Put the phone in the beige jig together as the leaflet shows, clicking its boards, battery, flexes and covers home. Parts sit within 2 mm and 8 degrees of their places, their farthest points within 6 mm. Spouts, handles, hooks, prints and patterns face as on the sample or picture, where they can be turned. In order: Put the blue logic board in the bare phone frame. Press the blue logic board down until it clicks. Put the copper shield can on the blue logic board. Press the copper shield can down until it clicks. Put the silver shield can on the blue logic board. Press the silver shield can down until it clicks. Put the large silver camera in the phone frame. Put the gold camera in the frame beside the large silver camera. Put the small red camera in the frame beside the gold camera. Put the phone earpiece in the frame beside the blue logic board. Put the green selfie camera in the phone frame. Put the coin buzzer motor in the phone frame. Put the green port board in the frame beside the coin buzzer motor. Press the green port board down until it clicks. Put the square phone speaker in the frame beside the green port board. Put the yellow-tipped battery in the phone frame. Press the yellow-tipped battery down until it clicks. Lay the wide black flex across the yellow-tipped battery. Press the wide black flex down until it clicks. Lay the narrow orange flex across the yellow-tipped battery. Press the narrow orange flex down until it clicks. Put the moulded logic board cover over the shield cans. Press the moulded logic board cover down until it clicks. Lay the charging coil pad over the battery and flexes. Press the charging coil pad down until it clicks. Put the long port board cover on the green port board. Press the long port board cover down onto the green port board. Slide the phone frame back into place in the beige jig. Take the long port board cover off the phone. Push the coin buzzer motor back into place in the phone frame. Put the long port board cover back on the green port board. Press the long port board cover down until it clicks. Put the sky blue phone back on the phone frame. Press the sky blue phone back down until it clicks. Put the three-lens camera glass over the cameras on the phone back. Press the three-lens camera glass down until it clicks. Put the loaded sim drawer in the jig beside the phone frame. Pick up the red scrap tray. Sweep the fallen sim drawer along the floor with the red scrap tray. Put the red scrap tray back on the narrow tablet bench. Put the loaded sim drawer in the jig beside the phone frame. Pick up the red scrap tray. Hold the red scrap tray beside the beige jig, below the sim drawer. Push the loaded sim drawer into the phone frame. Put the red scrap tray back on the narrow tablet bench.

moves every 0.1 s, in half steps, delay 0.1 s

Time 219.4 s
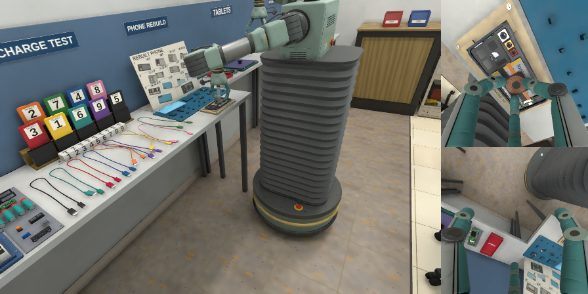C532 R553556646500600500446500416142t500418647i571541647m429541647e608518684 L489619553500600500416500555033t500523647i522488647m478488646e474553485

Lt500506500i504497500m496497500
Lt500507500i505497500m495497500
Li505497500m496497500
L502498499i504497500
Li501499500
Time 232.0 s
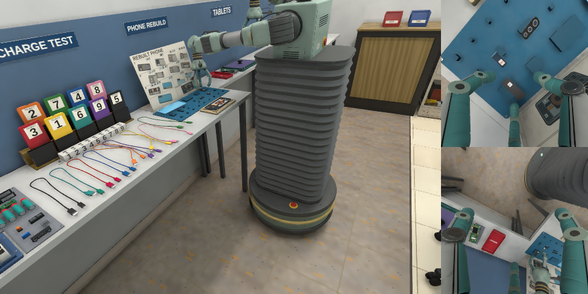C532 R546556650500600500446500416142t500418647i571541647m429541647e602518687 L460615613505597475426487434074t500545647i539478647m461478646e484549562

L502488495
hold
hold
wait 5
L501498497
hold
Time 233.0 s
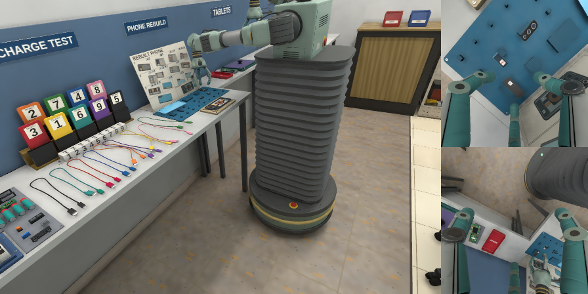C532 R546556650500600500446500416142t500418647i571541647m429541647e602518687 L460613612505597475426487434074t500545647i539478647m461478646e484547562

hold
hold
L504500495503504501500t500496496i496502496m504502497
L504502495507508501500t500491491i490506487m510506487
L507508496513512502500t500488488i489506487m511506487
L507510496518516504500t500489490i491505491m509505490
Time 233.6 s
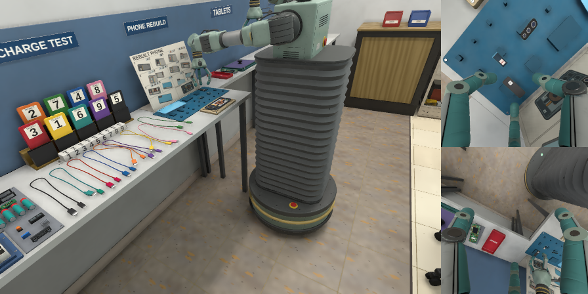C532 R546556650500600500446500416142t500418647i571541647m429541647e602518687 L460613613505597476424488436063t500540643i534481642m466480642e483547561

L510514497522520502500t500492494i492505496m509505496
L511514496523522501500i497502499m503502499
L511514496523522501500t500497499i496503499m504503499e482540455
L510512497519518501500t500497500i499500500m501500500e490536460
L505510497516514500500t500505503i497502499m503502499
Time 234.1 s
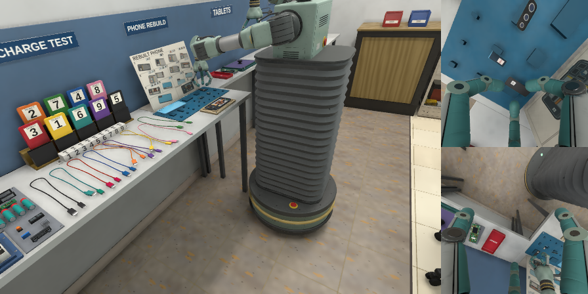C532 R546556650500600500446500416142t500418647i571541647m429541647e602518687 L462617613500600492415496447038t500528633i523487633m477487633e477553549

L504506498512510500500t500497500i498501500m502501500
Lt500496498i498501499m501501499
hold
Lm501500500
Lt500499500m501500500
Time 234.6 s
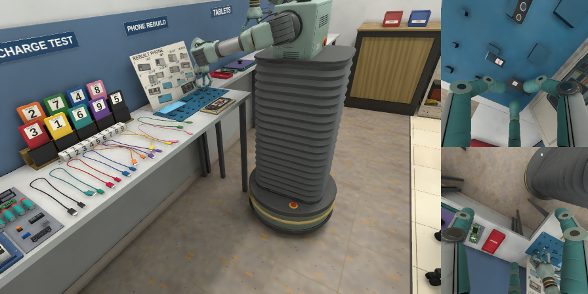C532 R546556650500600500446500416142t500418647i571541647m429541647e602518687 L463619614500600500412500453032t500524632i521488632m479488632e475557544

hold
Lt500501501i500500501m499500501
Lm499500501
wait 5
L502498499
hold
hold
hold
L502510495
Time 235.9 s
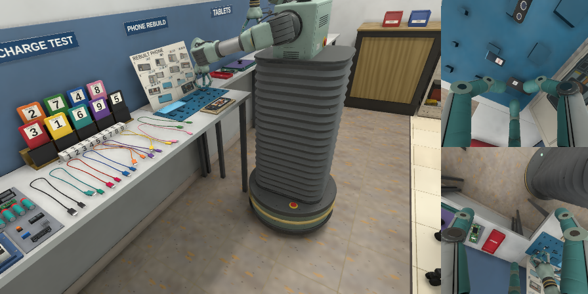C532 R546556650500600500446500416142t500418647i571541647m429541647e602518687 L463619614500600500412500453032t500524633i521488633m479488633e475557544

L502522495
L502528495
L501522497
hold
hold
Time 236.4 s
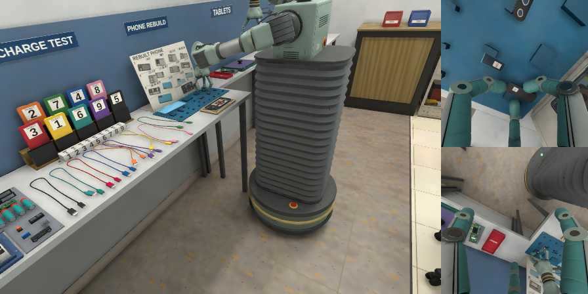C532 R546556650500600500446500416142t500418647i571541647m429541647e602518687 L463624613500600500412500453032t500524633i521488633m479488633e476560544

hold
Lt500495500i496502500m504502500
hold
Lt500495500i496503500m504502500
Lt500496500i496502500m504502500
Lt500500499i499501499m501501499
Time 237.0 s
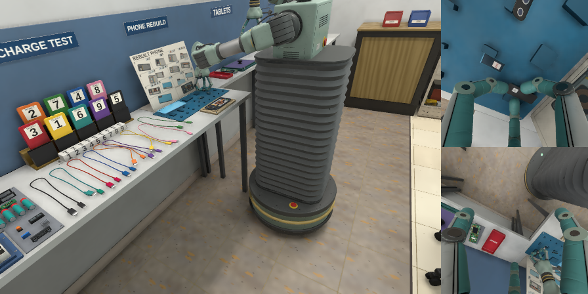C532 R546556650500600500446500416142t500418647i571541647m429541647e602518687 L463624614500600500412500453024t500520633i517490633m483490632e476560544

Lt500499498i496502497m504502498
hold
Li497501499
Lt500499500i499501500m501501500
hold
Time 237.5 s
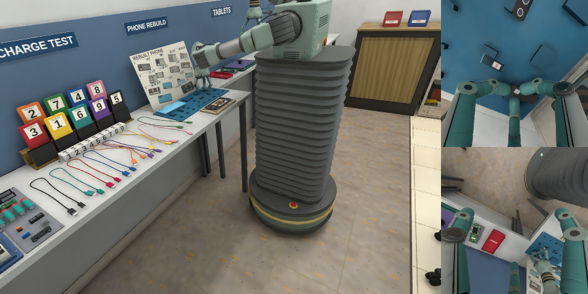C532 R546556650500600500446500416142t500418647i571541647m429541647e602518687 L463624613500600500412500453018t500518631i514492631m486492631e476560544

hold
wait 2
L501492497
L501486497
L501480497
L503476496
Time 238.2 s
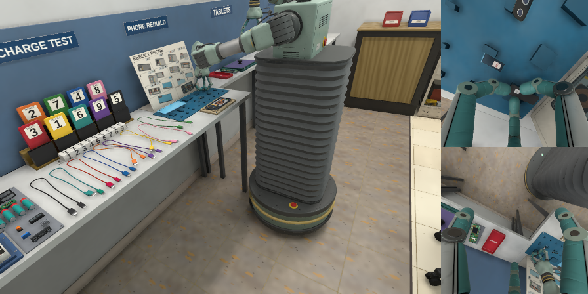C532 R546556650500600500446500416142t500418647i571541647m429541647e602518687 L463623614500600500412500453017t500518632i514492631m486492632e476560544

L503476496
L501482497
L501490497
hold
hold
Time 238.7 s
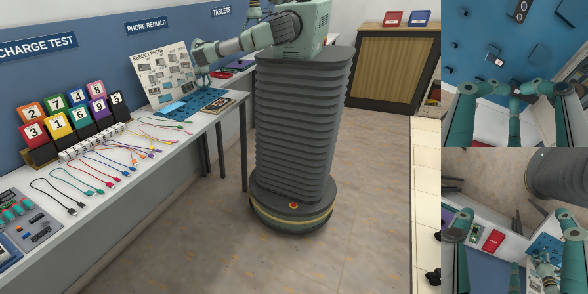C532 R546556650500600500446500416142t500418647i571541647m429541647e602518687 L463619613500600500412500453017t500518632i514492631m486492632e475558544

hold
L505496493500512500500
L508496486500524500500
L513494477500538500500
L516494471500550500500
L520492466499560498500
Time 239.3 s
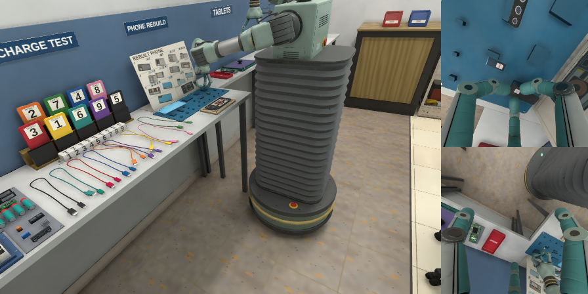C532 R546556650500600500446500416142t500418647i571541647m429541647e602518687 L464619612500600500406500465017t500518632i514492631m486492632e474557542

L523492462497568499500
L524492461498572501500
L524492460498572501500
L524494460498572501500
L522492461498572501500
